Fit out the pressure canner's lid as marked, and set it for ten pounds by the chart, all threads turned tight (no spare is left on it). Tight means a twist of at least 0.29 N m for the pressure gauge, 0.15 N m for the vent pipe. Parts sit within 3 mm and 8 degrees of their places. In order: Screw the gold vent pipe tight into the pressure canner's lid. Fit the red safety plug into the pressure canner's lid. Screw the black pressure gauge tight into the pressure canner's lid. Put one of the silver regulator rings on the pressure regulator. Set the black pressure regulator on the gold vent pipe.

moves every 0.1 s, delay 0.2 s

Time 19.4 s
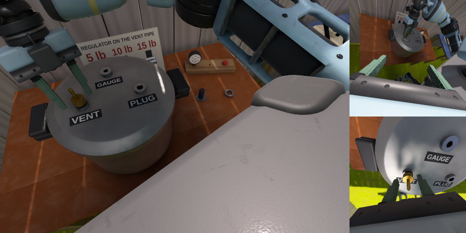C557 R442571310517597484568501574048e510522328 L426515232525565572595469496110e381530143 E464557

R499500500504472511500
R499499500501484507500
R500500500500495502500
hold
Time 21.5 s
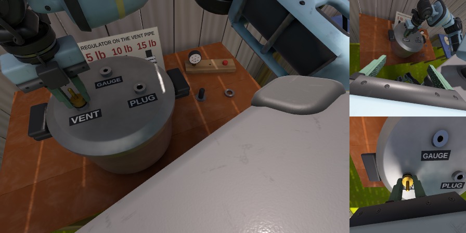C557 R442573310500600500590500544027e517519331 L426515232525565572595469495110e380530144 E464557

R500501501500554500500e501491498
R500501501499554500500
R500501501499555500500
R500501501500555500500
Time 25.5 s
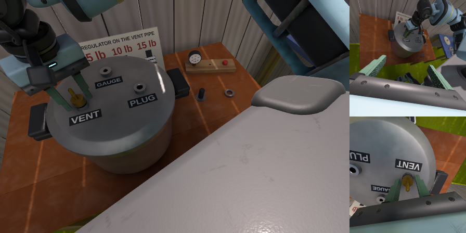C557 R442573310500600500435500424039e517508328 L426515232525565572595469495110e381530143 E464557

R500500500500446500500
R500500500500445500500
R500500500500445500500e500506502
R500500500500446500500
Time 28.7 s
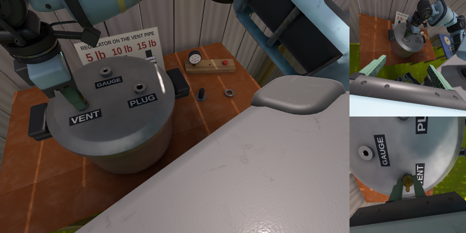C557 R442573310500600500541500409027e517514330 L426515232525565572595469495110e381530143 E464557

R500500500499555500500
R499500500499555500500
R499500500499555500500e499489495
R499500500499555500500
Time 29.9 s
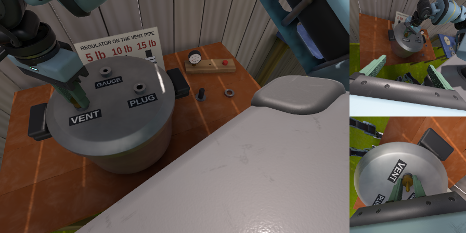C557 R442573310501600500413500549027e516499323 L426515232525565572595469495110e380530143 E464557

R500500500500513500500
hold
hold
hold
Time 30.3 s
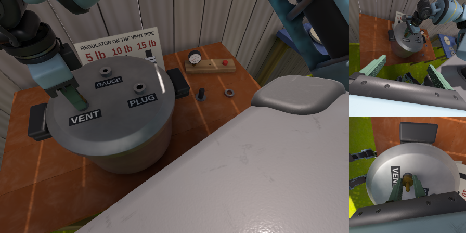C557 R442573310500600500442500581027e515496321 L426515232525565572595469495110e380530143 E464557

R499500500500499501511
hold
R500500500500500500500
hold
R500500500500494500500
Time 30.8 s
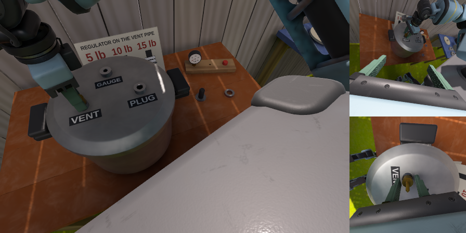C557 R442573310500600500441500581038e516496321 L426515232525565572595469495110e380530143 E464557

R500500500500483500500
R500500500500469500500
R500500500500456500500
R500501500500448500500
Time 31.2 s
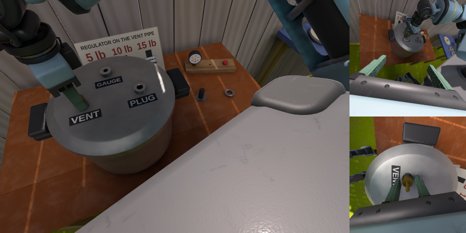C557 R442573310500600500432500573038e516497322 L426515232525565572595469495110e380530143 E464557

R501501500500446500500e501510506
R500500500500446500500
R500499500500445501500
R500500501501445501500
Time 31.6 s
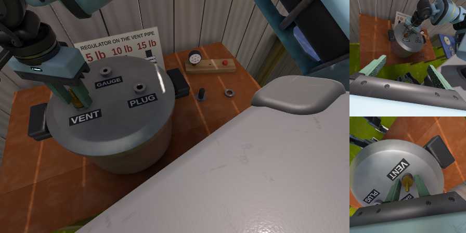C557 R442574310500600500400500509038e516502325 L426515232525565572595469495110e380530143 E464557

R501501500501446500500
R500500499500446500500e500507503
R500500500500445500500
R500500500500445500500
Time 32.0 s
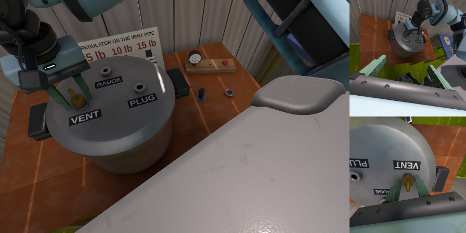C557 R442573310500600500426500433038e517507328 L426515232525565572595469495110e380530144 E464557

R500500500500446500500
R500500501500446500500
R500500500500445501500
R500500500500445501500e501507503
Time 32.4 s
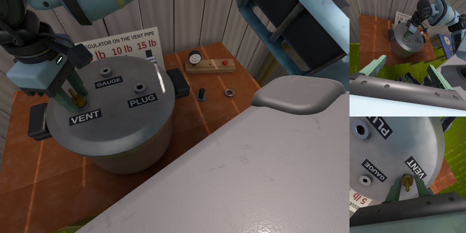C557 R442573310500600500499500400038e517511329 L426515232525565572595469495110e380530143 E464557

R500500500500445500500
R500500500501446500500
R500501500500446500500
R500500500500445500500e501503501
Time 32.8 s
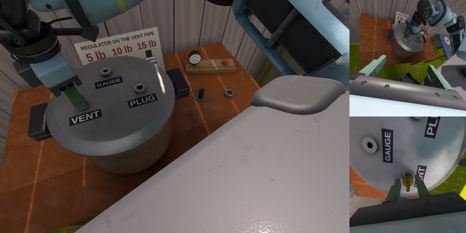C557 R442573310500600500573500431038e517516330 L426515232525565572595469495110e381530143 E464557

R500500500500445500500
R500500500500452500500
R500501500500463500500
R500500500500476500500
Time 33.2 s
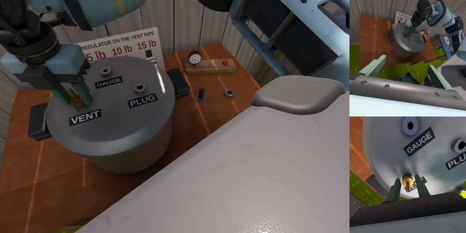C557 R442573310500600500600500507038e517518331 L426515232525565572595469495110e381530143 E464557

R500500500500489500500
R500500500
hold
R500500500500501500463
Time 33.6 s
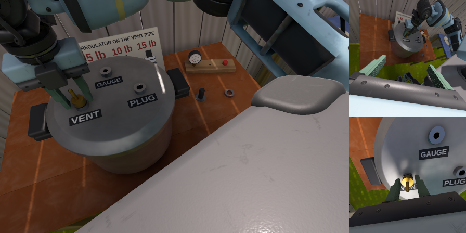C557 R442573310500600500590500544038e516520331 L426515232525565572595469495110e381530143 E464557

hold
hold
hold
R500500500500506500500
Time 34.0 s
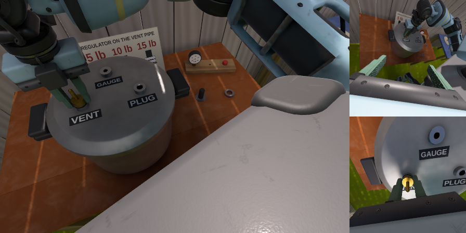C557 R442573310500600500590500544027e516520331 L426515232525565572595469495110e381530143 E464557

R500500500500517500500
R500500500500531500500
R500501500500544500500
R500501500500552500500e501490498
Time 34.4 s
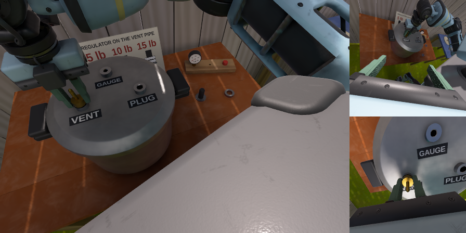C557 R442573310500600500594500533027e516519331 L426515232525565572595469495110e381530143 E464557

R500501500500554500500
R500501500500554500500
R500500500500555500500
R500500500500555500500
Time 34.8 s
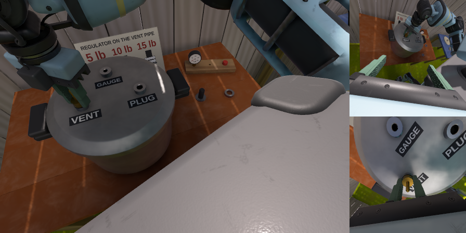C557 R442574310500600500592500461027e517516331 L426515232525565572595469495110e381530143 E464557

R500500500500554500500
R500500500499554500500e501490497
R500500500499555500500
R500500500499555500500
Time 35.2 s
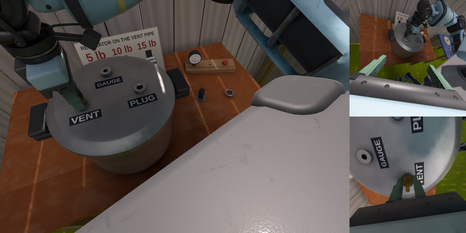C557 R442574310500600500534500406027e517514330 L426515232525565572595469495110e381530143 E464557

R500500500499555500500
R500500500499555500500
R499500500499555500500
R499500500499554500500e498488494
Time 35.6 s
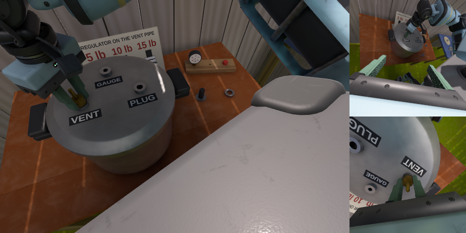C557 R442573310500600501454501411027e517509328 L426514232525565572595469495110e380530144 E464557

R499500500499554500500
R500500500499555500500
R500500500499555501500
R499500500499554501500
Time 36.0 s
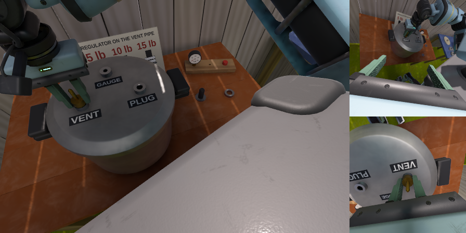C557 R442574310500600501404501473027e516504326 L426515232525565572595469495110e380530143 E464557

R499500500499554500500
R499500500499549501500
R499500500500538501500e500489493
R500500500500524500500
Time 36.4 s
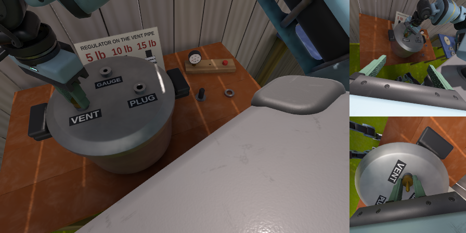C557 R442574310501600500415500552027e516500324 L426515232525565572595469495110e380530143 E464557

hold
R500500500500502500500
hold
hold
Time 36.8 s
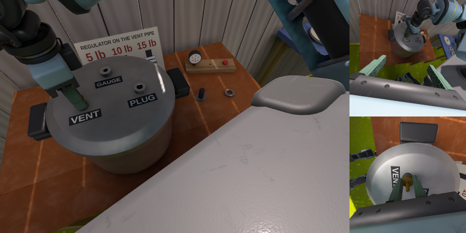C557 R442573310500600500441500581027e516497321 L426514232525565572595469495110e380530144 E464557

R499500500500500500512
hold
hold
hold
R501500500500491500500
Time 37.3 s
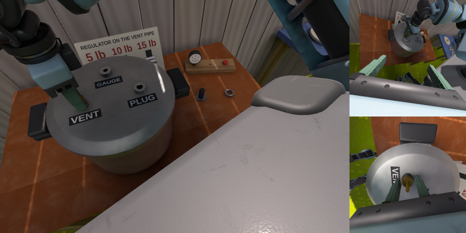C557 R442573310500600500441500581039e516497321 L426514232525565572595469495110e380530144 E464557

R501500500500475500500
R500500500500460500500
R500501500500450500500
R500500500500446500500
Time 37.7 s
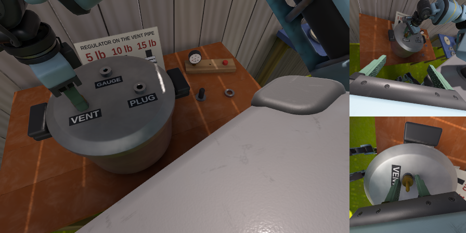C557 R442573310500600500428500570039e516498322 L426514232525565572595469495110e380530144 E464557

R500500500500445501500e503510507
R500500500500445501500
R500500500500445500500
R500501500501445500500
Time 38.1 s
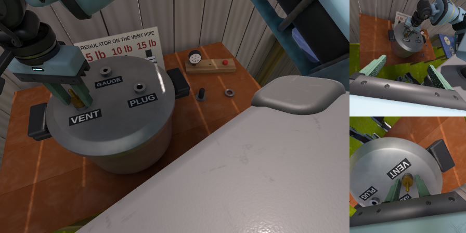C557 R442574310500600500400500498039e517504326 L426515232525565572595469495110e380530144 E464557

R500500500501445500500
R500500500500445500500e500507503
R500500500500445500500
R500500500500445500500
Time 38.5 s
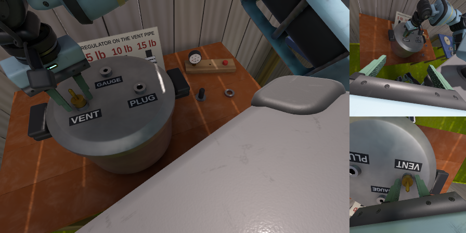C557 R442574310500600500434500425039e517509328 L426515232525565572595469495110e380530143 E464557

R501500500500445500500
R500500501500445501500
R500500500500445500500e500507502
R500500500500445500500
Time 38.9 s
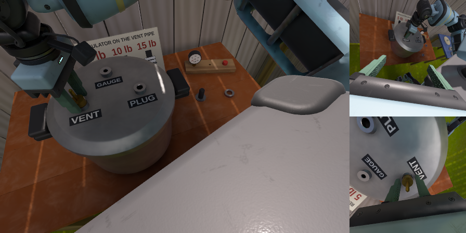C557 R442574310500600500511500401039e517513330 L426515232525565572595469496110e381530143 E464557

R500500500500444500500
R500500500500444500500
R500500500500445500500e500504501
R500500500500449500500
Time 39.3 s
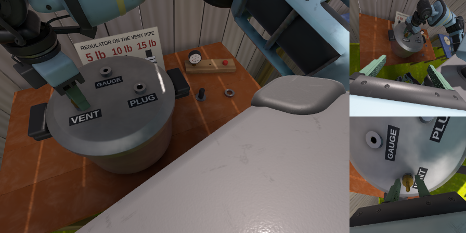C557 R442574310500600500581500442039e517516331 L426515232525565572595469495110e380530144 E464557

R500500500500454501500
R500501500500467500500
R500500500500485500500
hold
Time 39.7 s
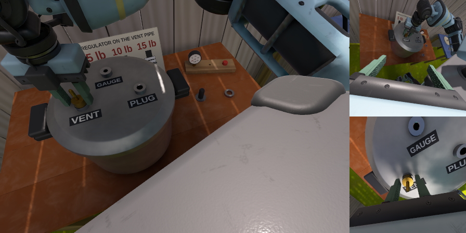C557 R442574310500600500599500514039e517519331 L426515232525565572595469495110e381530143 E464557

hold
R500500500500500500462
hold
hold
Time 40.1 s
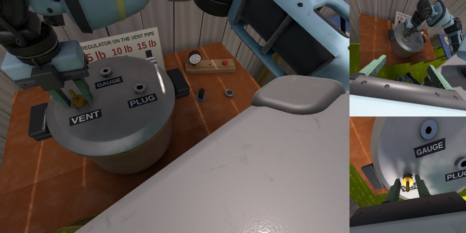C557 R442574310500600500596500528039e517520331 L426515232525565572595469495110e381530143 E464557

hold
R500501500500503500500
R500501500500507500500
R500501500500520500500
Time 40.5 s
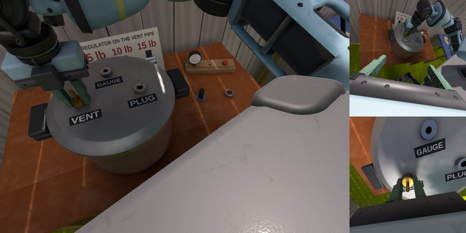C557 R442574310500600500596500528027e517520331 L426515232525565572595469495110e381530143 E464557

R500501500500538500500
R500501500500550499500e500493498
R500501500500554499500
R500501500500554500500
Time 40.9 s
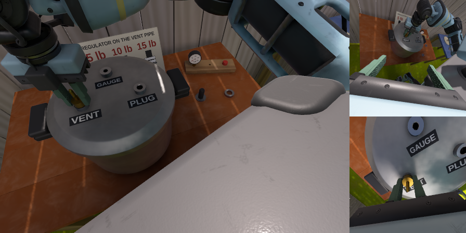C557 R442574310500600500600500496027e517519331 L426515232525565572595469495110e381530143 E464557

R500501500500554500500e501491498
R500501500499555499500
R500501500499555500500
R500501500499554500500
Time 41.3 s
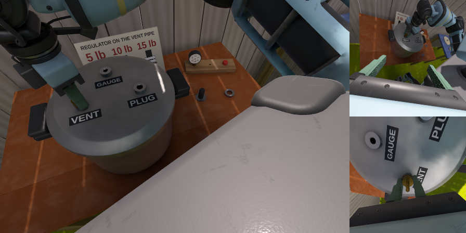C557 R442574310500600500566501425027e517515330 L426515232525565572595469495110e381530143 E464557

R500501500499554500500e500491497
R500501500499555500500
R500501500499555500500
R500501500499555500500
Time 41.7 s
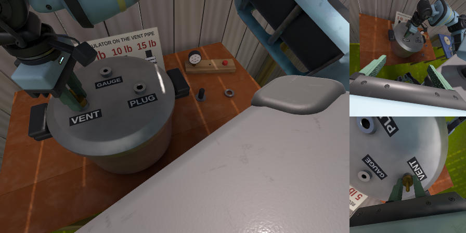C557 R442574310500600501490501401027e517512329 L426515232525565572595469495110e381530143 E464557

R500501500499555500500e499489495
R499501500499554500500
R499501500499554500500
R500501500499555501500
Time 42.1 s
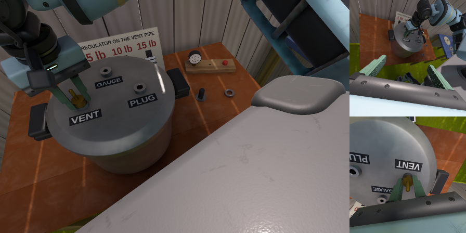C557 R442574310500600501419501441027e517507327 L426515232525565572595469495110e380530143 E464557

R500501500499555501500
R500501500499552501500
R499501500499547501500e499488493
R499501500499539500500
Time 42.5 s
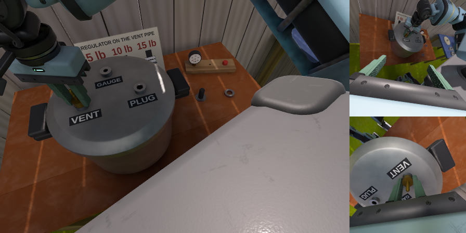C557 R442574310500600501402500519027e516503325 L426515232525565572595469495110e381530143 E464557

R499501500500530500500
R500501500500520500500
R500501500500512500500
R500501500500506500500
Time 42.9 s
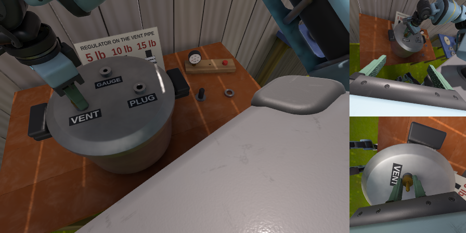C557 R442574310500600500429500570027e516498322 L426515232525565572595469495110e380530143 E464557

hold
hold
R500501500500502500511
hold
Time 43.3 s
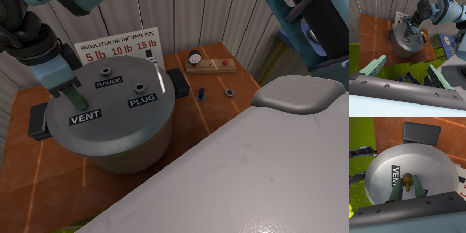C557 R442574310500600500436500577027e516498322 L426515232525565572595469495110e380530143 E464557

hold
hold
hold
hold
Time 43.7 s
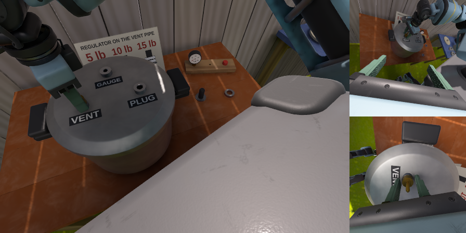C557 R442574310500600500437500578038e516498322 L426515232525565572595469495110e380530143 E464557

R500488500
R500476500500500500507
R501467501500498501500
R506465505501494501500
R521472518504485500500
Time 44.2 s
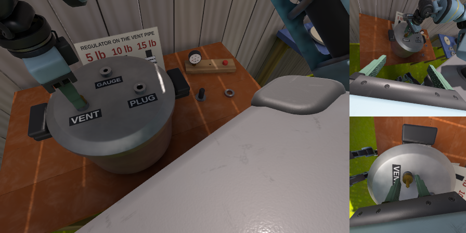C557 R442569310500600500437500578044e517496321 L426515232525565572595469495110e380530143 E464557

R536483532506475500500
R545494541508467500500e550507525
R548502544511463499500e553515526
R547509543512460497500e552514520
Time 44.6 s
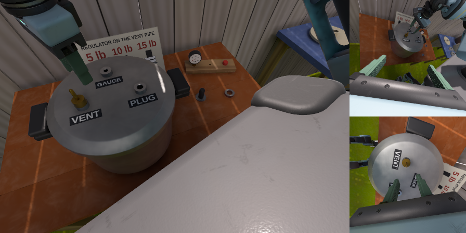C557 R451557318499600505422496562045e528491324 L426515232525565572595468495110e381530143 E464557

R545511541513458495500
R543512539514457493500
R541513538514457491500e547524511
R539513537514457489500
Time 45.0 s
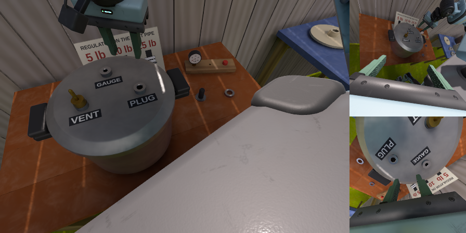C557 R472560336495598521400493506045e551497333 L426515232525565572595468495110e381530143 E464557

R538514536514458488500
R537514534513458486500
R537516533513458484500
R536516533513459483500e540525495
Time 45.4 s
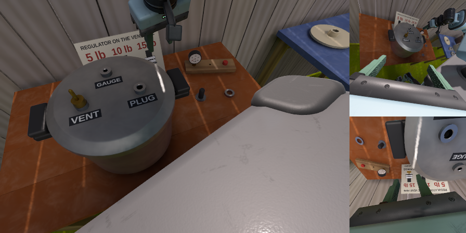C557 R489565352491593536418513445045e571507335 L426515232525565572595468495110e381530143 E464557

R536516532513460482500
R536517532513460480500
R535518532512460479500
R535520531510462479500
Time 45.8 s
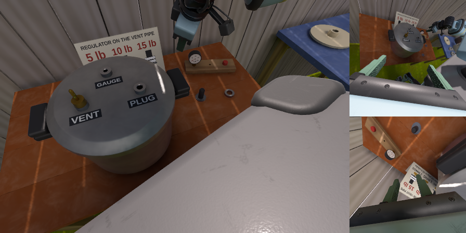C557 R506572366488588547471542414045e589517333 L426515232525565572595468495110e381530143 E464557

R536521530508463478500
R536522530507463477500e522511487
R536523530506462477500
R536525531506462477500
